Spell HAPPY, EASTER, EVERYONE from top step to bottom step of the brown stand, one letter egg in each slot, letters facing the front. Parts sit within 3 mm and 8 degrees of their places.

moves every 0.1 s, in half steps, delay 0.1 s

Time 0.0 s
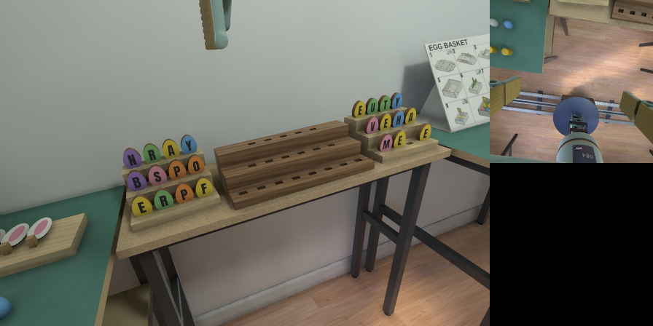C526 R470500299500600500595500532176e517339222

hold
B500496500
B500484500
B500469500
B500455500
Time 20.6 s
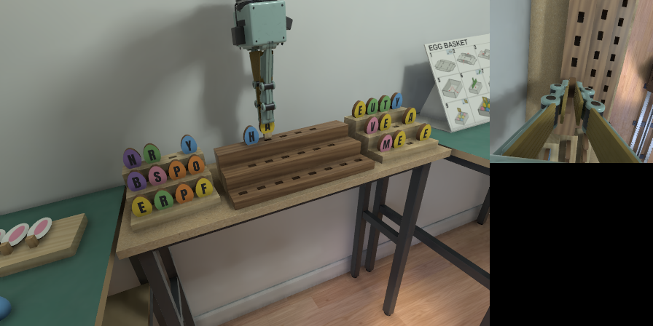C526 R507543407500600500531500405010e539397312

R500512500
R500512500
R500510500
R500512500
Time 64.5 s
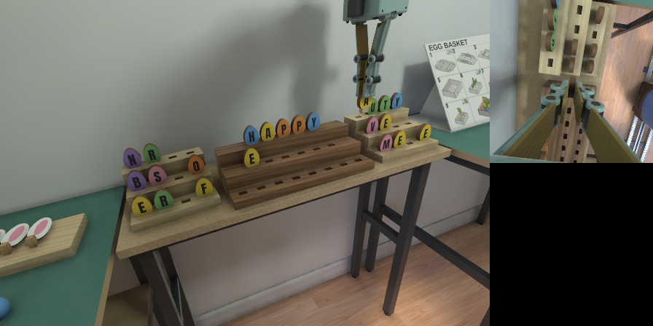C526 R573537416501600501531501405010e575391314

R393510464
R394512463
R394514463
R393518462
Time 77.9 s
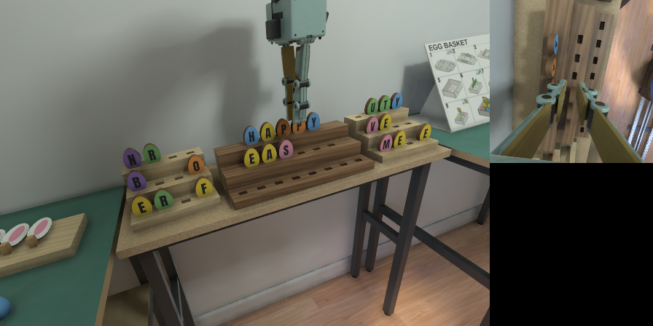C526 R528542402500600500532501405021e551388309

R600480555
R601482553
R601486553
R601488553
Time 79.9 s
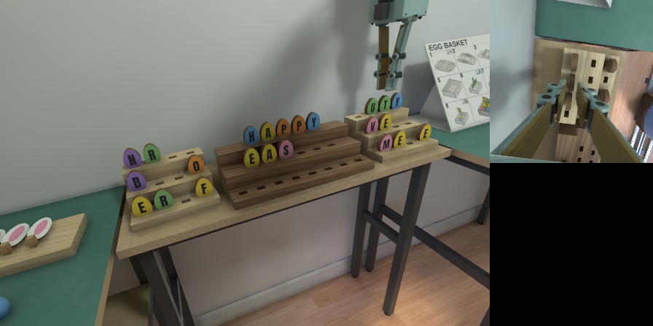C526 R602539441500600500531500405021e592416330

R500518500
R500534500
R500542500
R500538500
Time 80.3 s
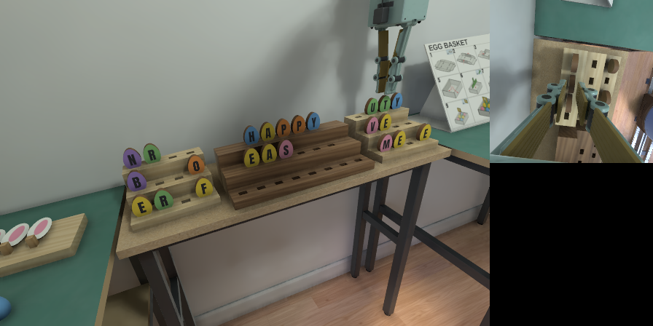C526 R602543441500600500531500405021e592418331

R500524500
R500508500
hold
hold
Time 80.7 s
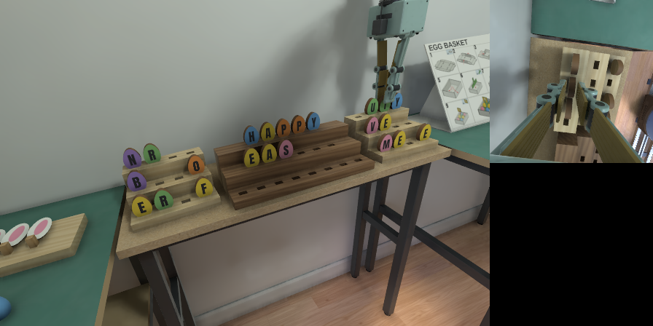C526 R602548441500600500531500405021e592420332

R500500500500500500479
hold
hold
hold
hold
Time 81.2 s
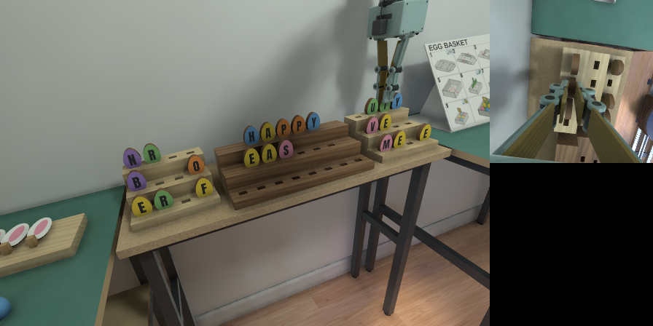C526 R602549442500600500531500405011e592420332

hold
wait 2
R500490500
R500474500
R500448500
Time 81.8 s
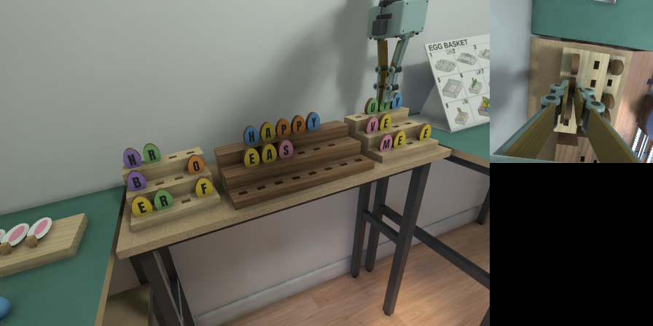C526 R602548442500600500531500405010e592420332

R498430499
R488424493
R473432484
R447446471
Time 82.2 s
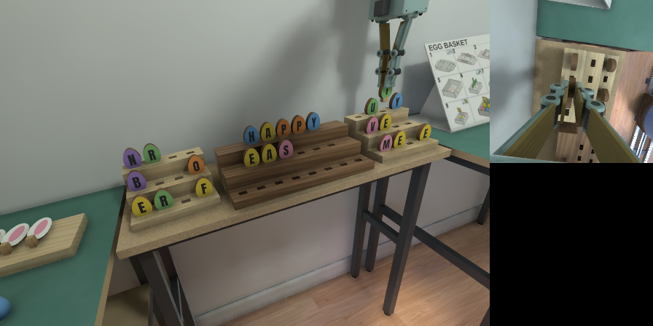C526 R601536441500600500531500405010e592413329

R425464458
R407482449
R400496445
R400510445
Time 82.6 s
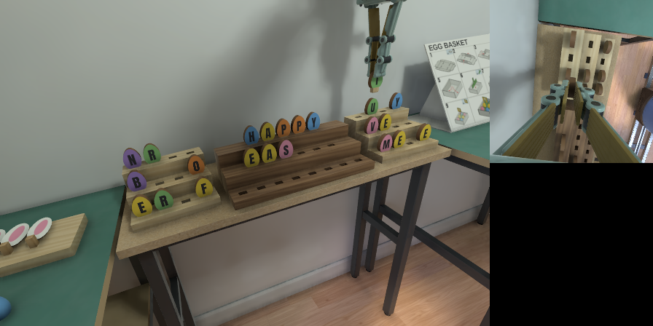C526 R587527433501600501531501405010e584401322

R403516444
R403522444
R403526444
R403532447
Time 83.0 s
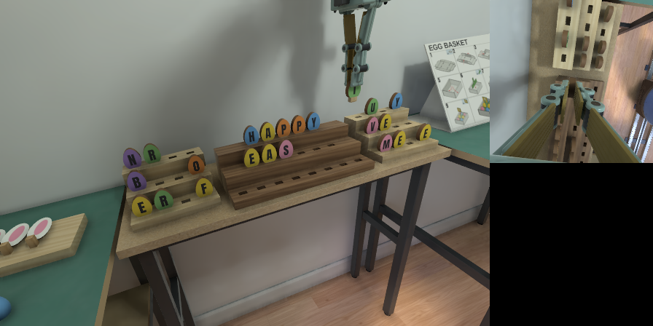C526 R567530422501600501531501405010e572393316

R403536447
R405540448
R408542447
R417546453
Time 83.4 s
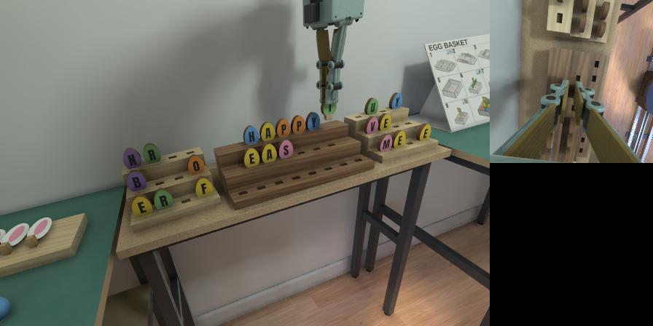C526 R547538411501600500531500405010e561390312

R425548458
R441546467
R459540475
R478532487
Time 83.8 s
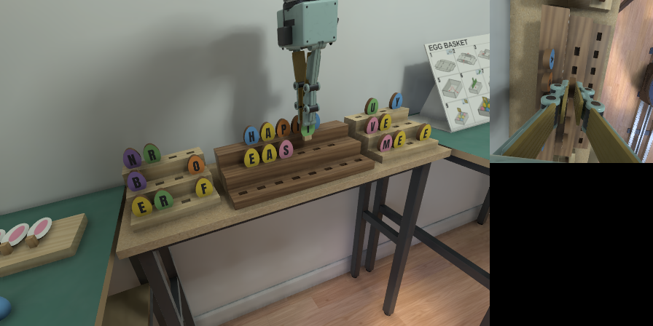C526 R532547402501600500531500405010e552390311

R491522495
R498512499
hold
hold
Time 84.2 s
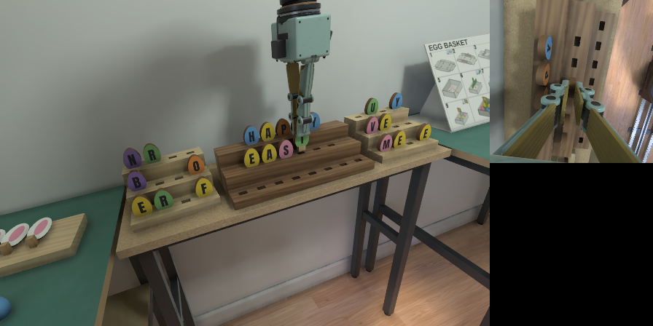C526 R529552400500600500531500405010e550392312

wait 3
R500504500
R500508500
R500512500
R500512500
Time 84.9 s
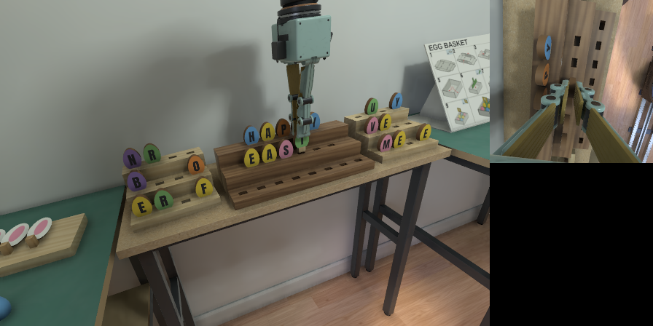C526 R529553400500600500531500405010e550393312

R500512500
R500512500
R500510500
R499510502
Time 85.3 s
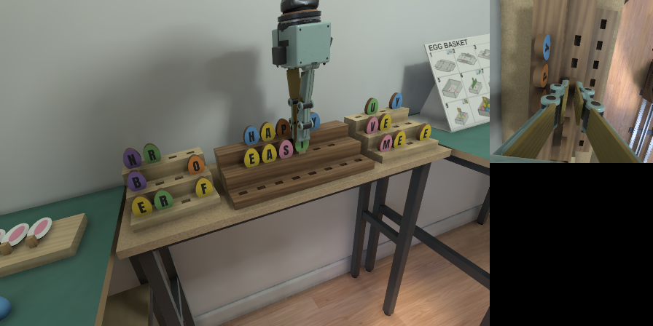C526 R529556400500600500531500405010e549394313

R500508500
R500506500500500500510
hold
R500502500
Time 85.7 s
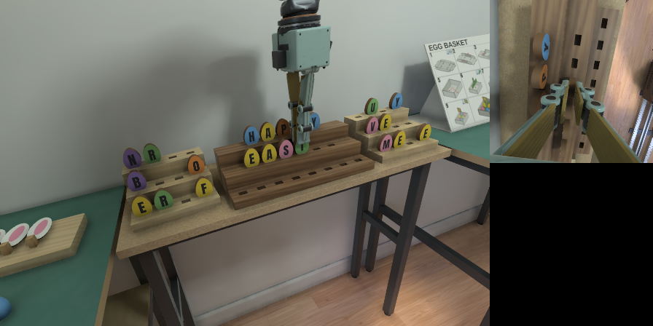C526 R529557400500600500531500405010e549395314

hold
hold
hold
hold
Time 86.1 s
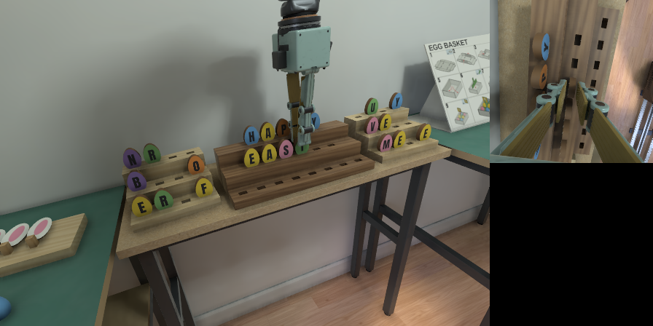C526 R529558400500600500531500405021e549395314

R500488500
R500476500
R504456500
R512446503
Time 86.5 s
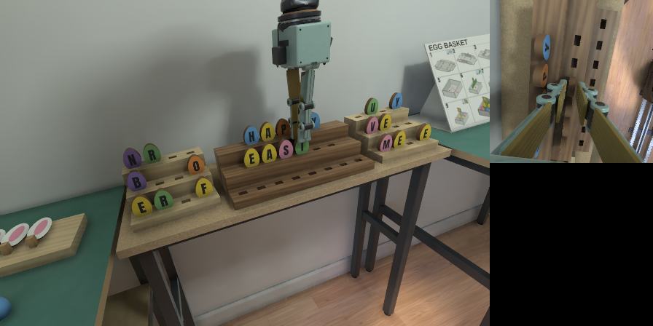C526 R529555400500600500531500405021e550394313

R538446506
R564458510
R590472517
R605478516
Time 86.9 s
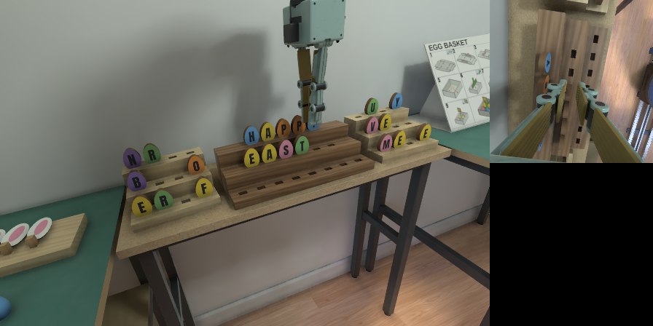C526 R538545402500600500531500405021e554388310

R613488518
R613494518
R613500518
R613504518
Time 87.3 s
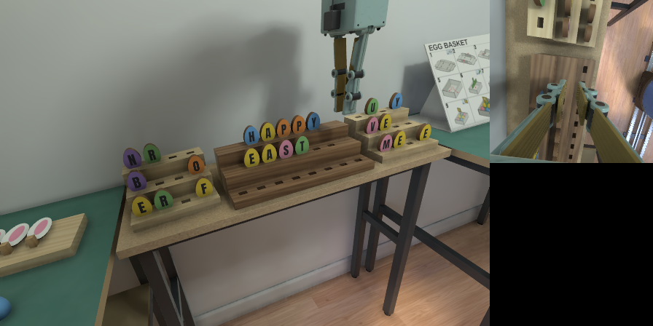C526 R561542405499600500531500405021e568387311

R613508518
R611512517
R605516516
R596518515
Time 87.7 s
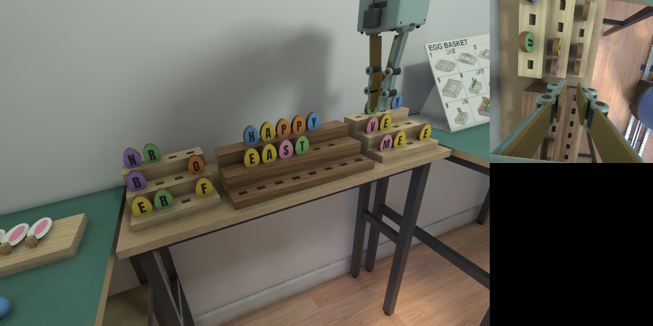C526 R583544409499600499531500405021e581390313

R576522513
R557526510
R532524505
R517518503
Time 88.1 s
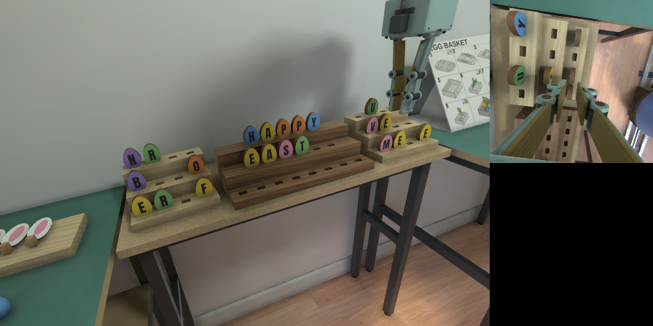C526 R598549412499600499531500405021e590394316

hold
R500504500
hold
hold
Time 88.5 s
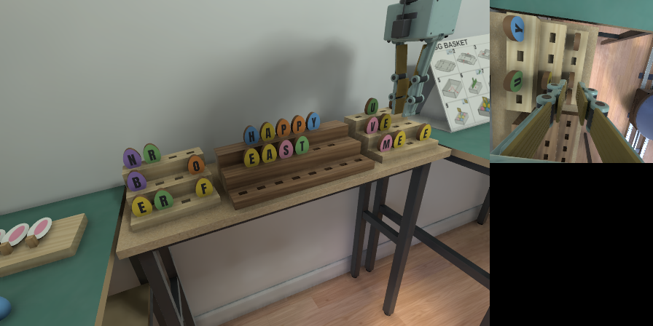C526 R599550412500600500531500405021e591395317

R500510500
R500520500
R499542502
R499556502
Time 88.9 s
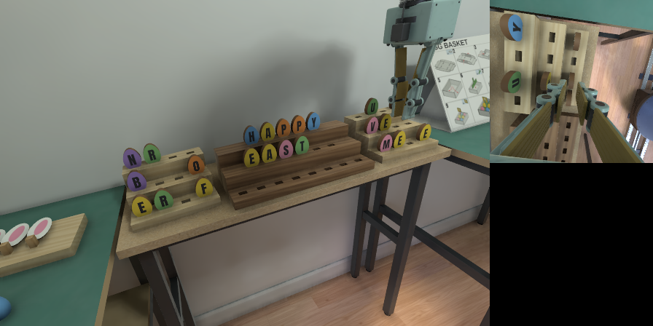C526 R599553412500600500531500405021e591396318

R500560500
R501552498
R500536500
R500522500
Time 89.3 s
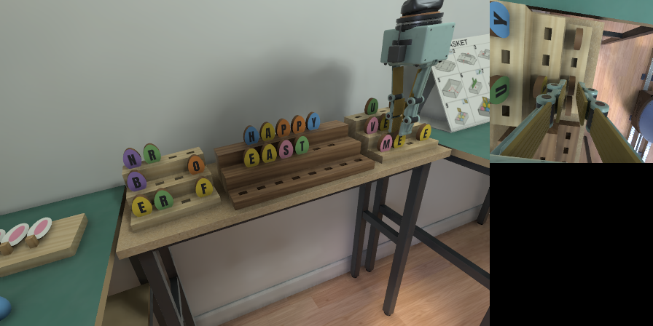C526 R599564412500600499531499405021e592403322

R500510500
R500504500
hold
R500498500500500500479
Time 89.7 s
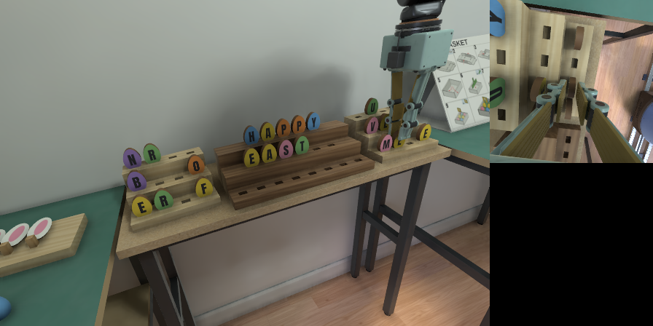C526 R599567412500600500531500405021e592404323

R500500500
hold
hold
hold
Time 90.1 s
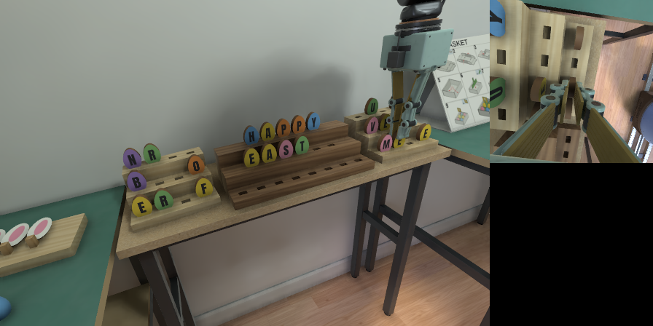C526 R599566412500600500531500405011e592404323

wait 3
R500490500
R500478500
R500454500
R497436501
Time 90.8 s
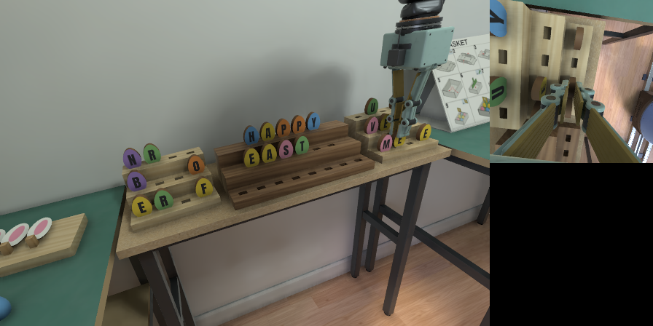C526 R599565412500600500531500405010e592403323

R485422498
R466424494
R440436492
R418450489
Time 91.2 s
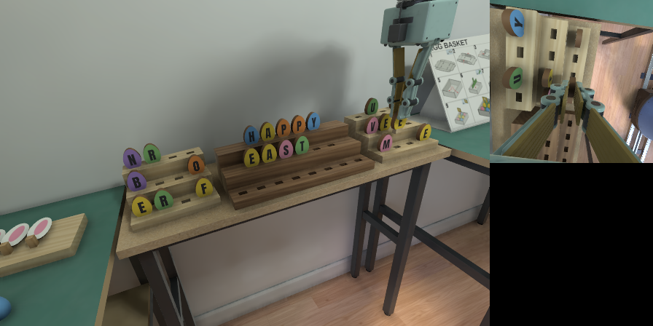C526 R596550411500600501531501405010e589394317

R402466488
R396480487
R393492488
R393502485
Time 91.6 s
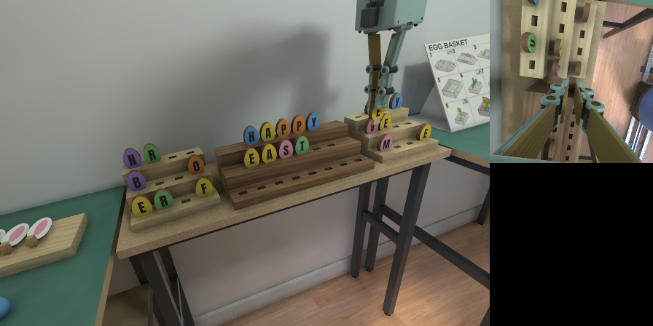C526 R577542409501600500531500405010e578389313

R393512485
R396518487
R404522489
R416528489
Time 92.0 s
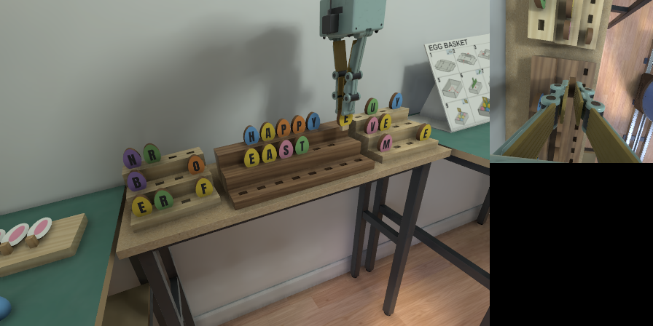C526 R556544406501600500531499405010e565389312

R433530491
R452530495
R474524496
R489518498
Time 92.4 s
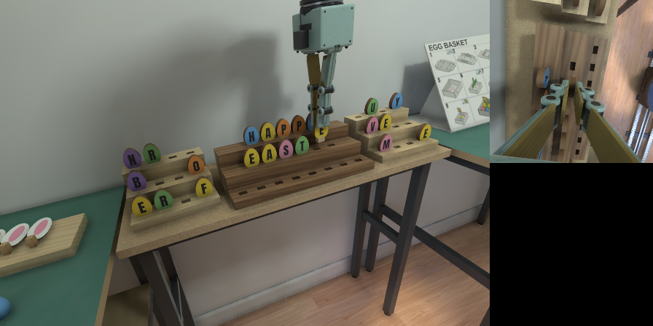C526 R541550404501600500531499405010e557392313

R497510498
hold
hold
hold
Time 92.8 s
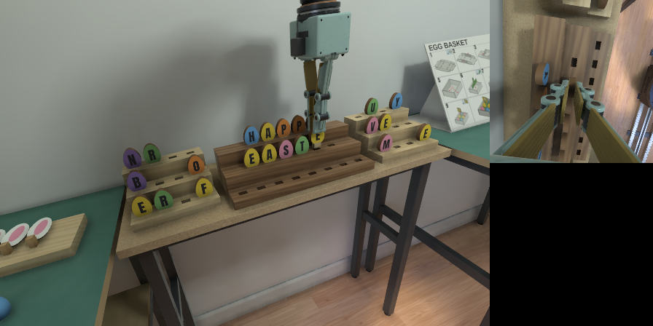C526 R540553403500600500531500405010e556393314

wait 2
R500504500
R501508503
R501512503
R500512500
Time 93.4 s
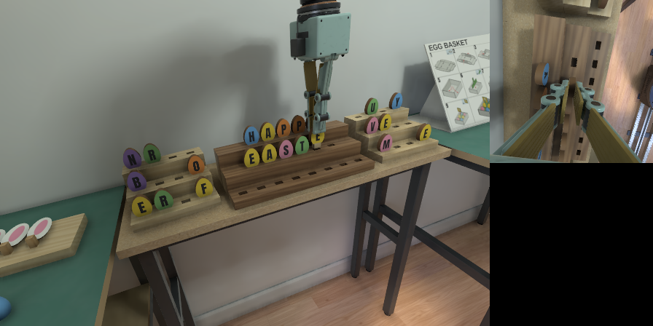C526 R540553404500600500531500405010e556394314

R500512500502498501500
R500512500
R500512500
R500512500
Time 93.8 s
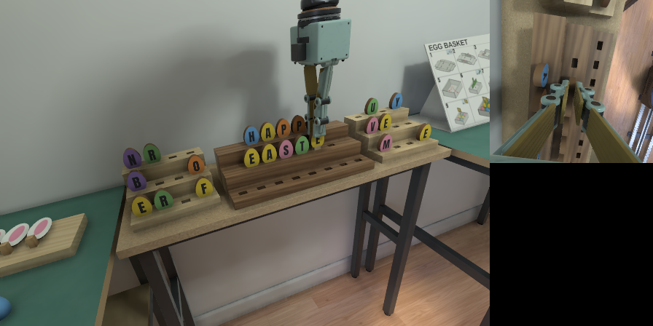C526 R540556404500600500532500405010e556395315

R500508500
R500506500500500500510
hold
hold
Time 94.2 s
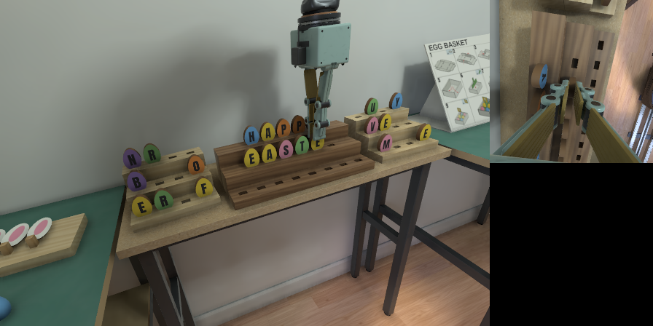C526 R540557404500600500532500405010e556396316

hold
hold
hold
hold
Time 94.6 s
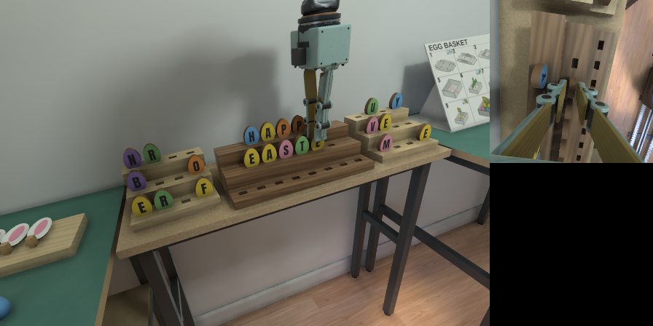C526 R540558404500600500532500405021e556396316

hold
hold
hold
hold
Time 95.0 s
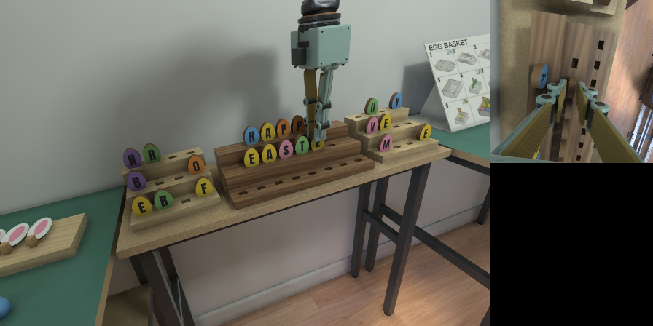C526 R540558404500600500532500405021e556396316

R500490500
R500478500
R496458500
R489448496
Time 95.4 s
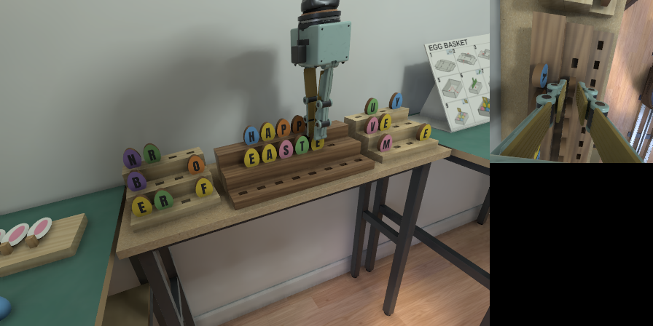C526 R540556404500600500532500405021e556395315

R466448487
R442460477
R416472469
R404476462498498499500
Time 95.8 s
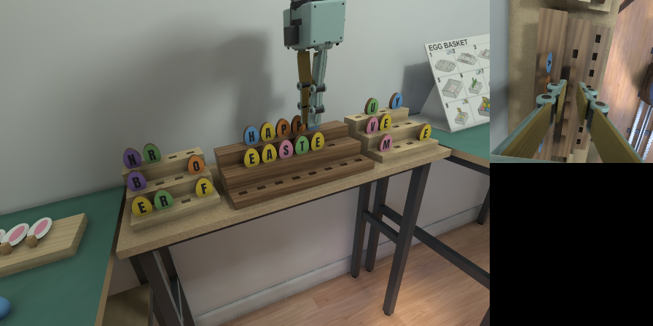C526 R533546401499600501532501405021e553389310

R398482460
R396488459
R396492459499498502500
R396494459
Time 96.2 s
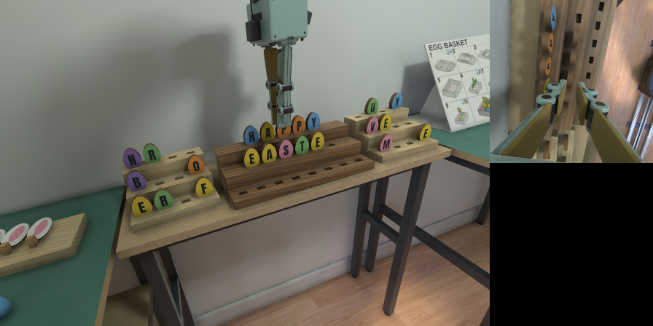C526 R513542393501600500532500405021e542386304

R396496459499498502500
R397498457499498502500
R397500457499496502500
R396504459
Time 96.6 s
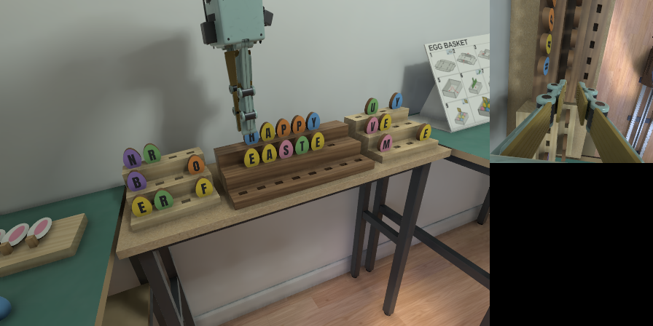C526 R492541384501600501534500406021e530385298

R396506459
R395506461499498502500
R397510462
R398514460498498503500
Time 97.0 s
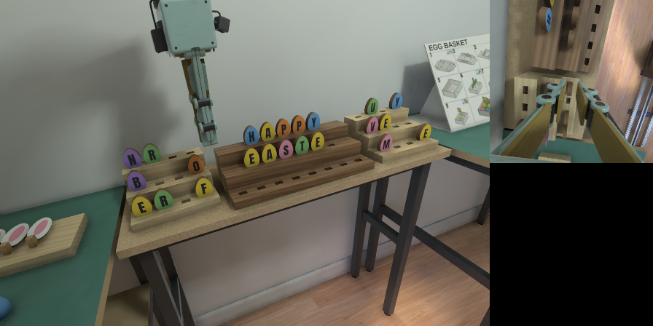C526 R470542376501600501535500406021e517387294

R404520462498498503500
R416520466
R432524473501498503500
R451526480
